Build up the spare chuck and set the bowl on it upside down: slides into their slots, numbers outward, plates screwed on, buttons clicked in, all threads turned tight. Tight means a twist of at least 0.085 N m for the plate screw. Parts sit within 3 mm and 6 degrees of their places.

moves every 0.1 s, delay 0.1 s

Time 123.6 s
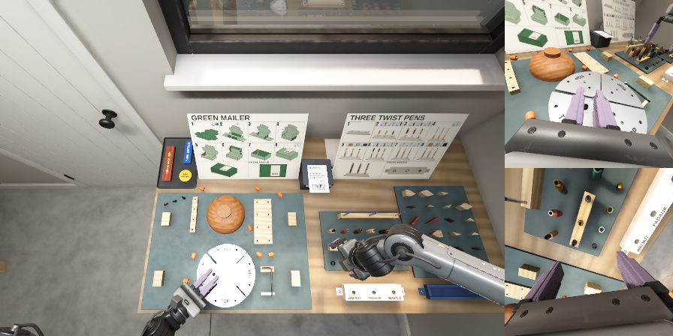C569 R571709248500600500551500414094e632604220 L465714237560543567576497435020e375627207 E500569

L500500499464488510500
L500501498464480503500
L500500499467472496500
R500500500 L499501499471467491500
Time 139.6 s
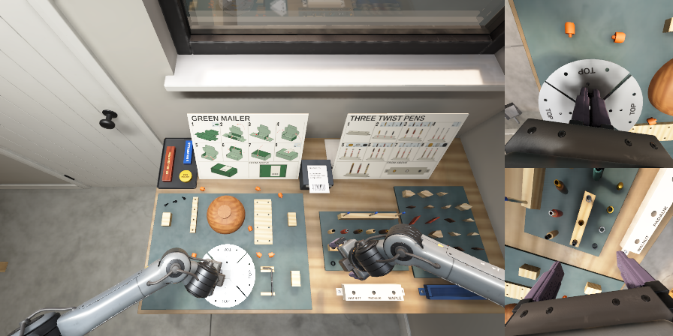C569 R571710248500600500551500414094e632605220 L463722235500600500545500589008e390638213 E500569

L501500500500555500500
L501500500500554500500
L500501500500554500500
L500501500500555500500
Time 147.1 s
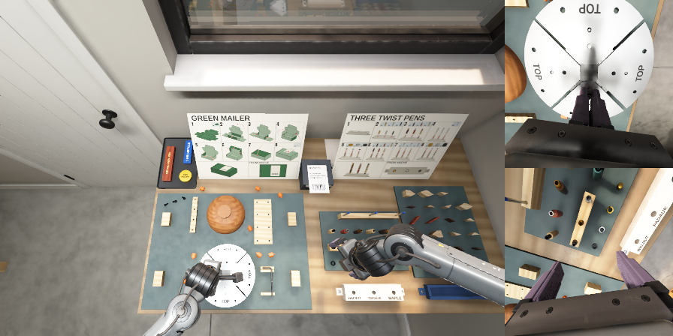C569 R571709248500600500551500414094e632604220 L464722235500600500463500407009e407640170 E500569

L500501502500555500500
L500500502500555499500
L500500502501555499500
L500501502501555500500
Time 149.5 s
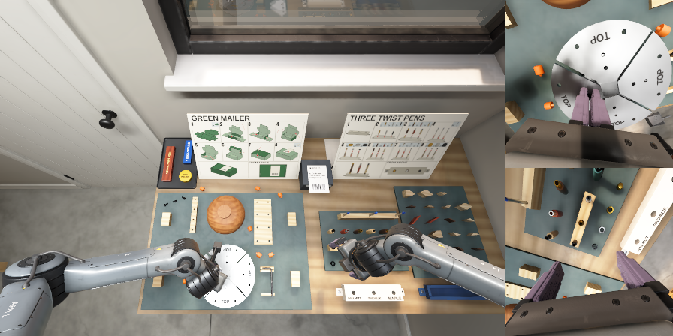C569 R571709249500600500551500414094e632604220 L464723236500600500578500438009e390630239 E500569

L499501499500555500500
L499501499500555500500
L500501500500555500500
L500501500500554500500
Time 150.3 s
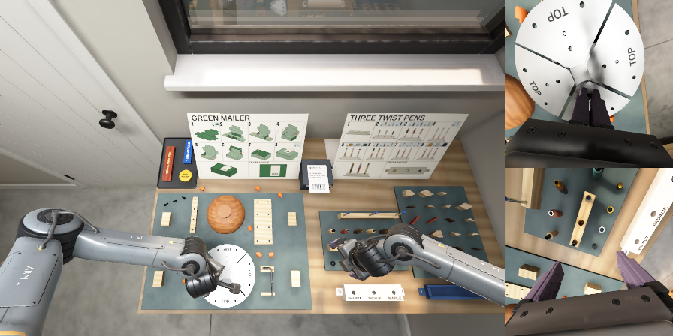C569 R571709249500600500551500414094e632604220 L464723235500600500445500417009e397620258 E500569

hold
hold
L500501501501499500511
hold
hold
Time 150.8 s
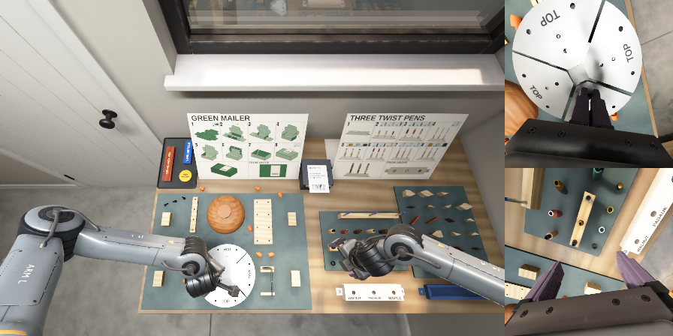C569 R571709248500600500551500414094e632604220 L463723235500600500444500417009e397620258 E500569

hold
hold
hold
L502500500500487500500
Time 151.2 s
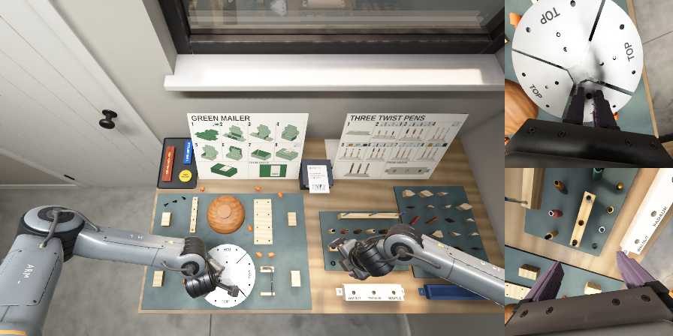C569 R571709248500600500551500414094e632604220 L463723235500600501444500417020e397620258 E500569

L502499500500465500500
L501499500500450500500
L500500500500446500500
L500500500500446500500
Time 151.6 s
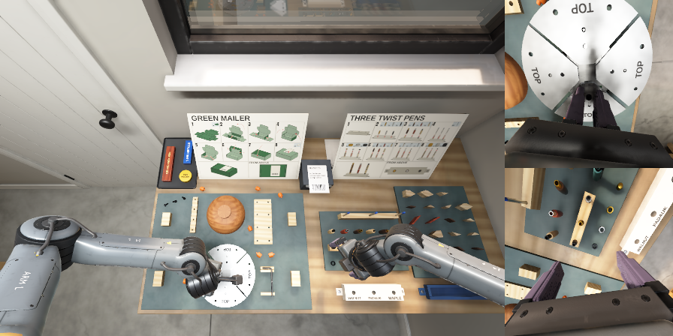C569 R571709248500600500551500414094e632604220 L464723235500600500496500400020e393625250 E500569

L500500500500445500500
L500500500500445500500
L500500500500445500500
L500500500500445500500
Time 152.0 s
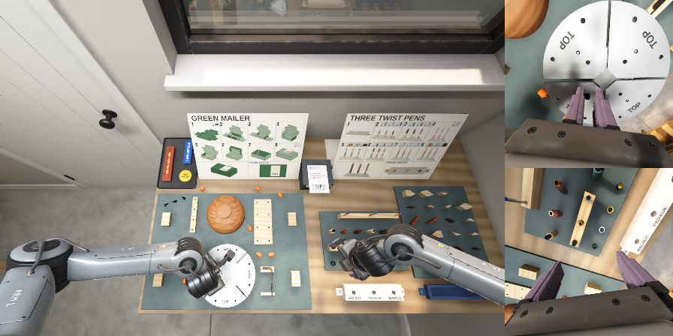C569 R571709249500600500551500414094e632604220 L464723235500600500571500430020e390630239 E500569

L500500500500446500500
L500500500500446501500
L500500500500445501500
L501500500500445500500
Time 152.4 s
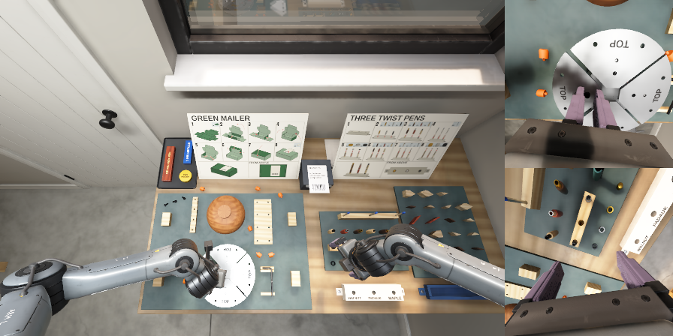C569 R571709249500600500551500414094e632604220 L464723235500600499600500506020e389634228 E500569

L500500500501446500500
L500500500501446500500
L501500500500446500500
L501499500500445500500
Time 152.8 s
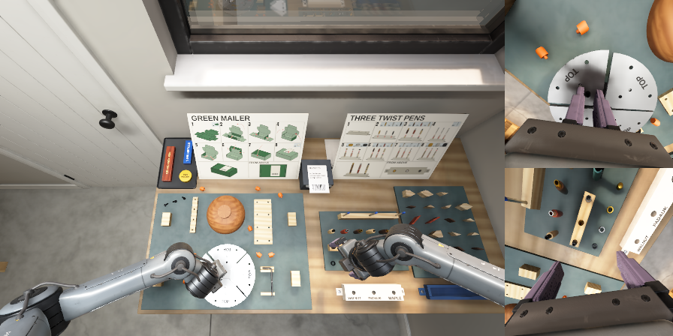C569 R571709248500600500551500414094e632604220 L464723235500600500563500578020e389638215 E500569

L500500500500445500500
L500500500500445500500
L500500501500446500500
L500500500500446500500
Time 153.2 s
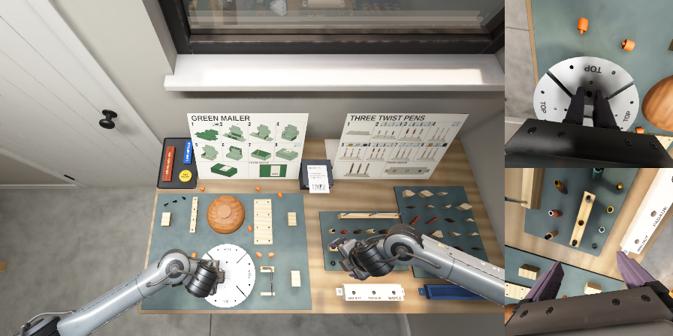C569 R571709249500600500551500414094e632604220 L464723235501600500484501599020e393641199 E500569

L500499500500446500500
L501499500500445500500
L501500501500446501500
L500500501501446501500
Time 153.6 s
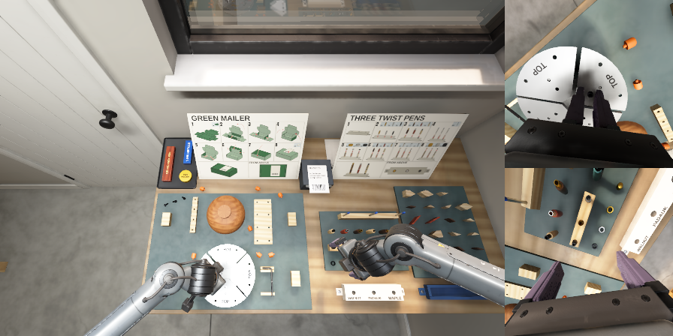C569 R571709248500600500551500414094e632604220 L464723235501600499416501554020e399641184 E500569

L500500501501446500500
L500500500501446500500
L501500500500446500500
L500500501500446500500
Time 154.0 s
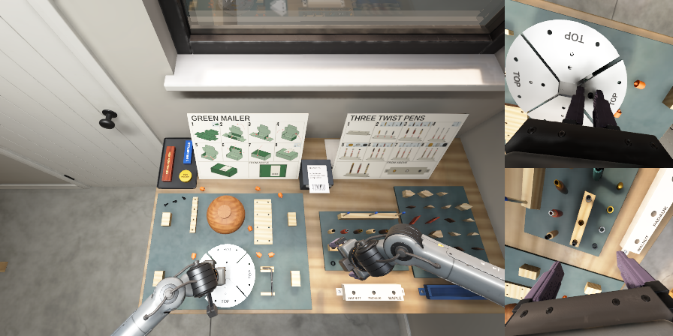C569 R571709248500600500551500414094e632604220 L464723235500600500403500475020e403640175 E500569

L500500500500446500500
L499500500501446501500
L500500501501446501500e506500495
L499500501500447500500
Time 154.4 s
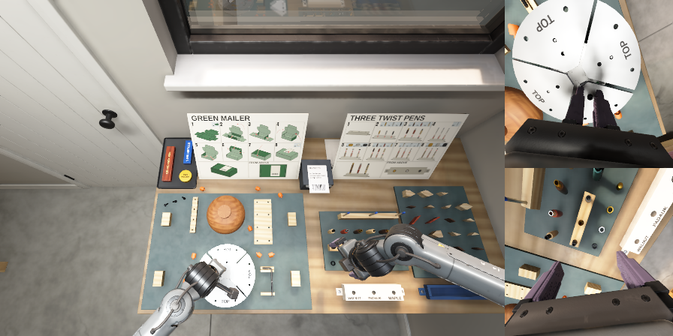C569 R571709248500600500551500414094e632604220 L464723235500600500454500411020e408640170 E500569

L500500500500449500500
L500501499500462501500
L500500500500483501500e500501501
L500500501501496500500
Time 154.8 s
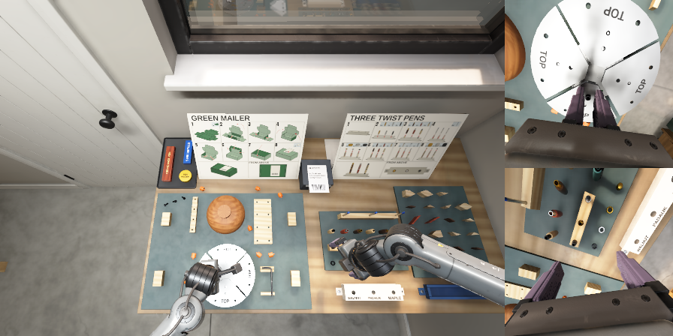C569 R571710248500600500551500414094e632604220 L464723235500600500517500401020e413641167 E500569

hold
L500500500500501500480
hold
hold
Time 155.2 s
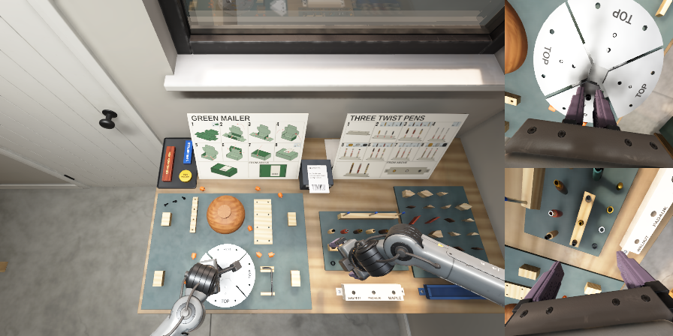C569 R571710248500600500551500414094e632604220 L464723235500600500517500402020e412641168 E500569

hold
hold
L500500500
L500500500500512500500
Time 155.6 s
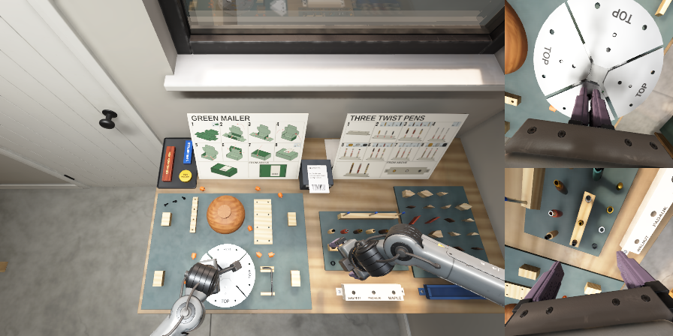C569 R571710248500600500551500414094e632604220 L464723235500600500517500401009e412641168 E500569

L500500500500534500500
L500500500500550500500
L500500501500555500500
L500500501500555500500
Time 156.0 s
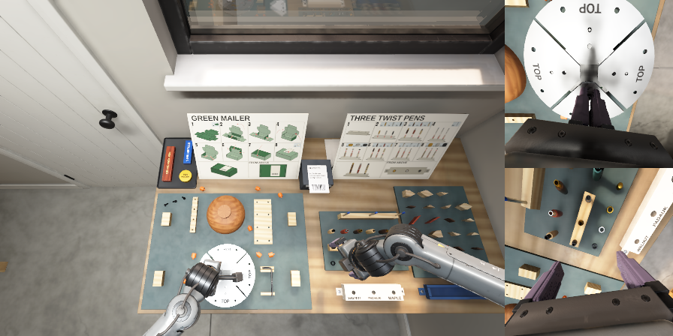C569 R571710248500600500551500414094e632604220 L464723235500600500463500407009e407640170 E500569

L500500502500555500500
L500500502501555500500e486501516
L500500503501555499500
L500500503501555499500e488502520
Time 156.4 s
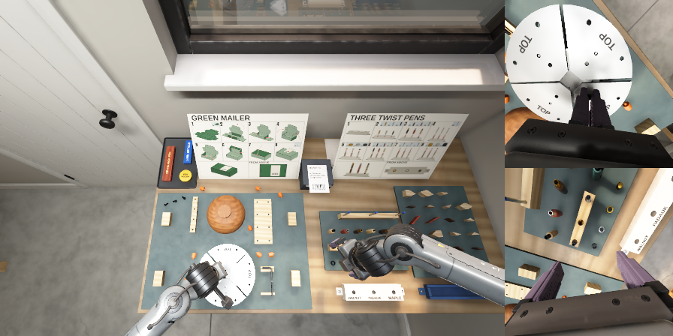C569 R571710248500600500551500414094e632605220 L464723235500600500406500465009e402640175 E500569

L501501503501555500500
L500501503501555500500
L501501503501555500500
L501500503500555500500
